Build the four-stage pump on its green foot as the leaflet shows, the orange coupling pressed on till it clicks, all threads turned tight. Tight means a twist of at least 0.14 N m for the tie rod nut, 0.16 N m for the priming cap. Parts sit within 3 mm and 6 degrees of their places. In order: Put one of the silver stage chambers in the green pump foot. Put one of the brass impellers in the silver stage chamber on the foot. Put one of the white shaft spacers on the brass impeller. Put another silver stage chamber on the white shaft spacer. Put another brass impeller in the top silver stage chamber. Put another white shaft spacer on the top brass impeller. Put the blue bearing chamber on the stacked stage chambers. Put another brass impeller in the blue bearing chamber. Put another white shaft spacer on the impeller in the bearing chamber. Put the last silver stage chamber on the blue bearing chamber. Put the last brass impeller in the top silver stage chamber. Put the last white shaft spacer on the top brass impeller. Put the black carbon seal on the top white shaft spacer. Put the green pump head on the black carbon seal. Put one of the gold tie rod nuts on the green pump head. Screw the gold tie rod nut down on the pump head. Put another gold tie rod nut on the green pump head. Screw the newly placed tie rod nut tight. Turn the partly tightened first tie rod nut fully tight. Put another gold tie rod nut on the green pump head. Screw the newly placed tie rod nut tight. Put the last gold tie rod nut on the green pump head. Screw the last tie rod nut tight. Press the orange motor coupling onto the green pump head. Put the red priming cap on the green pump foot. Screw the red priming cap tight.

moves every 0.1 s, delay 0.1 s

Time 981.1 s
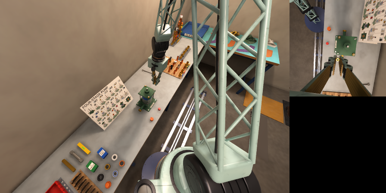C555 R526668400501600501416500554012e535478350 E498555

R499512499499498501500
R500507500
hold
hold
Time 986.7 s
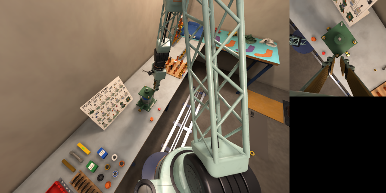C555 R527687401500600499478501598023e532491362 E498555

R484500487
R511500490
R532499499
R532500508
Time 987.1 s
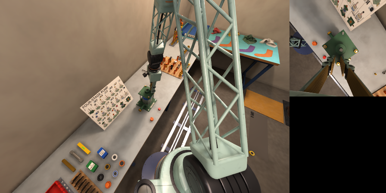C555 R524687398500600501478499598023e534490362 E498555

R515500513
R489500510
R468500501
R469499495
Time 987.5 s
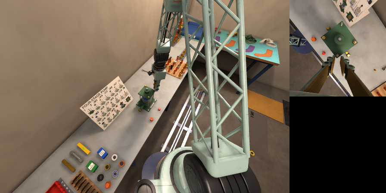C555 R527687401499600499479501598023e532491362 E498555

R484500494
R504500496
R515500500
R514500502
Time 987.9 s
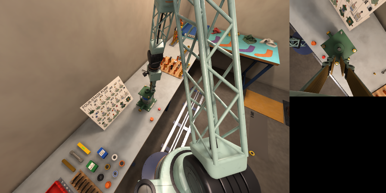C555 R523687399500600500479500598022e531490362 E498555

hold
hold
hold
hold
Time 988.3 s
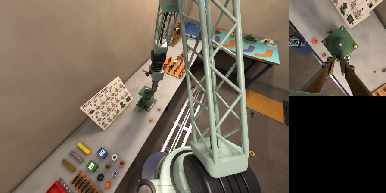C555 R525687399500600500479500598022e533490362 E498555

hold
R500500501500501500500
R500500501500501500478
R500500500
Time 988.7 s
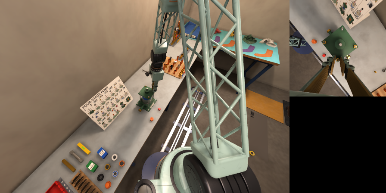C555 R525687399500600500480500598022e533490362 E498555

hold
hold
hold
hold
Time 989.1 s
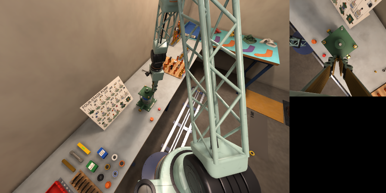C555 R525687399500600500480500598012e533490362 E498555

R500500500500509500500
R500500500500525500500
R500500500500537500500
R500500500500540500500
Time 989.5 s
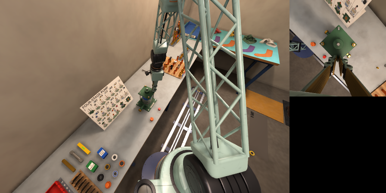C555 R525687399500600500504500600012e533490362 E498555

R500500500500539500500
R500500500500526500500
hold
hold
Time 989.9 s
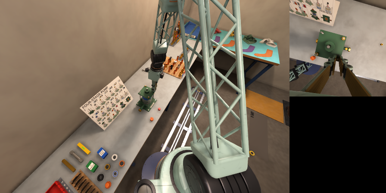C555 R525687399500600500546500589012e533490362 E498555

hold
R500500500500501500510
R500500500500501500509
hold
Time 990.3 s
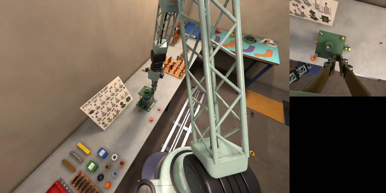C555 R525687399500600500547500588023e533490362 E498555

hold
R500497500
R500491500
R501485502
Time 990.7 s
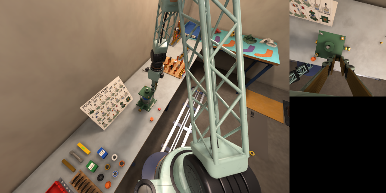C555 R525685399500600500547500588022e533489361 E498555

R501480507500499500500
R502482517499498500507
R504490531499497500500
R506500542500496500500
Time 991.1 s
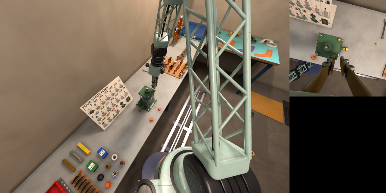C555 R526678407500600500545500589028e535486359 E498555

R507508548500495500500
R507511550501495500500
R507515550501495500500
R507517549502495500500
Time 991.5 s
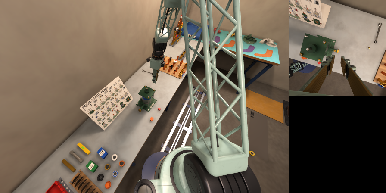C555 R529682428500600498538502593029e538497368 E498555

R507519549502495500500
R507520548502494499500
R506522548503494499500
R506523547503495500500
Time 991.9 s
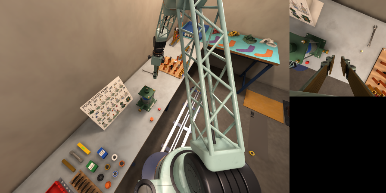C555 R532690449500600497530502595029e540512380 E498555

R507524546503495500500
R507526546503495500500
R506527545503495500500
R506528544503495500500
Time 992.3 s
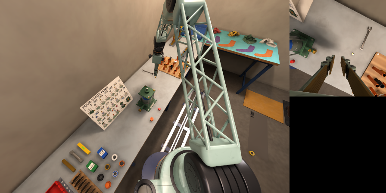C555 R535701469500600497522503597029e542531390 E498555

R506530543503495500500
R505532540503495500500
R505535535504495500500
R504533527504496500500
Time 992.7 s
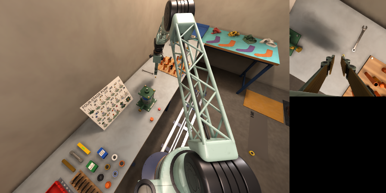C555 R537714486500600497515503599029e544553398 E498555

R502527516
R500521507503499500500
R500515502
R500510500
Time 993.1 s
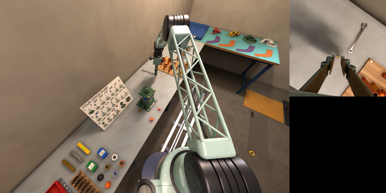C555 R537724490500600499512501599029e544563401 E498555

R500504500
hold
hold
hold
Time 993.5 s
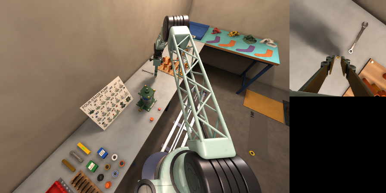C555 R537725490500600500512500599029e544563401 E498555

hold
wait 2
R501505501500499500500
R502511501500497500500
R502516501500497500500
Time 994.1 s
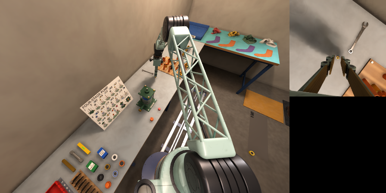C555 R538727490500600500510500599029e544565401 E498555

R501518500500498500500
R500516500
R500512501501499500500
R500505500
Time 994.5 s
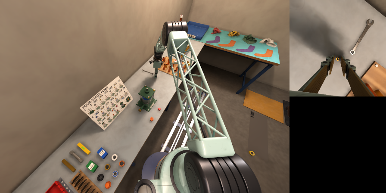C555 R538733491500600500508500600029e544571402 E498555

hold
hold
hold
R500500500500500500471
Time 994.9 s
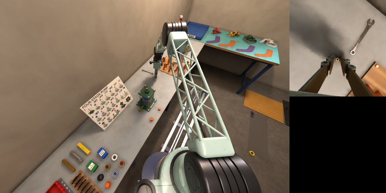C555 R538734491500600500508500600029e544571402 E498555

hold
hold
hold
hold
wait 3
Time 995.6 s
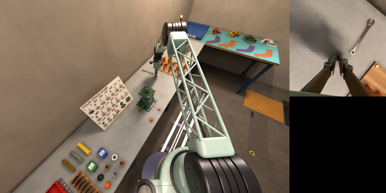C555 R538734491500600500508500600012e544571402 E498555

hold
hold
hold
hold
R500494500
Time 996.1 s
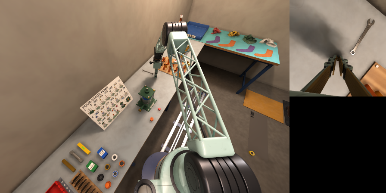C555 R538734491500600500508500600012e544571402 E498555

R499485499500499500500
R497472493500495500500
R494463486499491500500
R489459477499489500500
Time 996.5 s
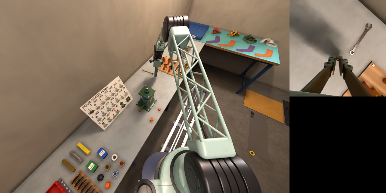C555 R537723488500600502501498600012e544558400 E498555

R486460469498487500500
R484462464498487500500
R483463462497487500500
R481466461497487500500
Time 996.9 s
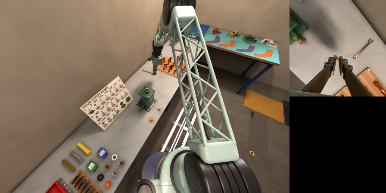C555 R530706473500600503481497598012e539535391 E498555

R481468460497487499500
R481469458497487499500
R480470457497486500500
R481472457497486500500
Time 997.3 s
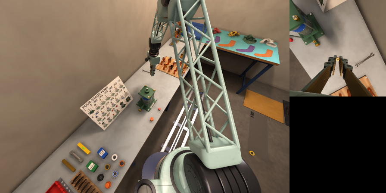C555 R522693455500600503462497592012e534515380 E498555

R480473457497487500500
R480474456496487500500
R479474456497487500500
R479476455497487500500
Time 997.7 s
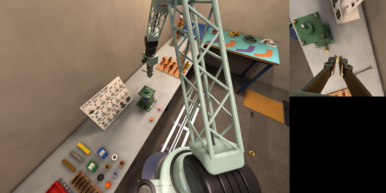C555 R513681436500600503444498583012e528499368 E498555

R479477454497487500500
R479479454497486500500
R479480454497486500500
R478482453498487500500
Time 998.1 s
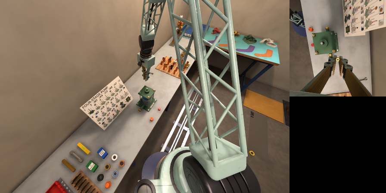C555 R504671416500600502428499570012e522486355 E498555

R478484453498487500500
R479490455498488500500
R482497459497489500500
R487506472497491500500
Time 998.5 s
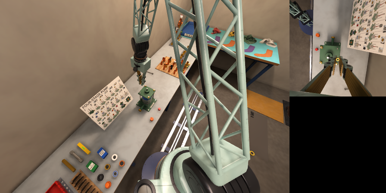C555 R495667396500600502417499556012e516477344 E498555

R493513485497494500500
R497515495
R499513499
R500506500500500501500
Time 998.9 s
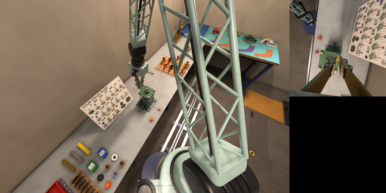C555 R493672392501600499414501551012e512481346 E498555

hold
hold
hold
hold
R500506500
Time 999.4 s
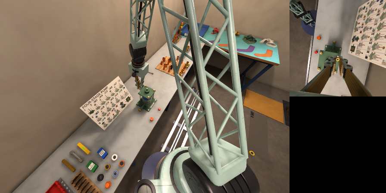C555 R493672392500600500414500551012e513481346 E498555

R499512500
R499518500
R499520500
R499516500
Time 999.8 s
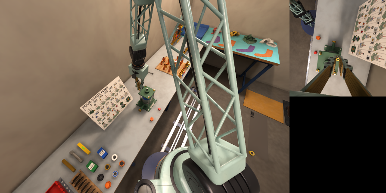C555 R493678392500600499414500551012e511486351 E498555

R500512500
R500508500
R500508500
R500508500
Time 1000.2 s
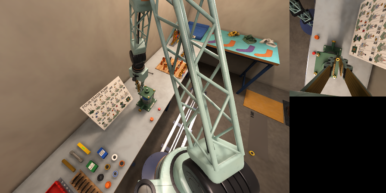C555 R493683392500600500414500551012e509489354 E498555

R500507500500503500500
R500504500500517500500
R500501500500532500500
R500501500500538500500
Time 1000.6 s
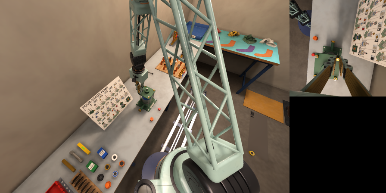C555 R493686392500600500425500566012e509490355 E498555

R500501500500539500500
R500501500500540500500
R500501500500529500500
R500501500500513500500
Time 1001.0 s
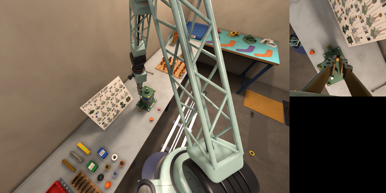C555 R493686392500600500473500596012e509490355 E498555

hold
hold
R500501500500499500510
hold
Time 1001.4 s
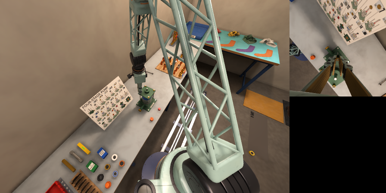C555 R493686392500600500479500598012e509490355 E498555

hold
hold
R498500500
R489501498
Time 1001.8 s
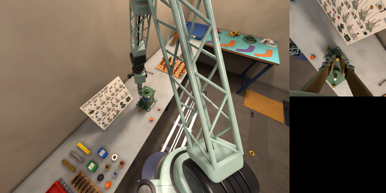C555 R493686392500600500479500598022e509491355 E498555

R483502495
R489501492
R502500493
R522500500
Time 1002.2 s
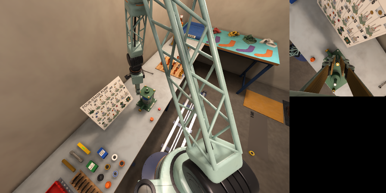C555 R489686390500600500479500598022e505491353 E498555

R535500506
R527500511499501500500
R503500513
R477501506
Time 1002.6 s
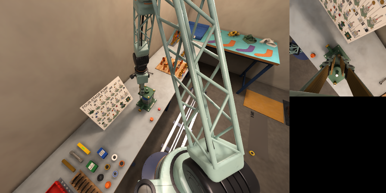C555 R497686394499600500479500598022e512491357 E498555

R466500495
R475499490
R497500487
R524500494
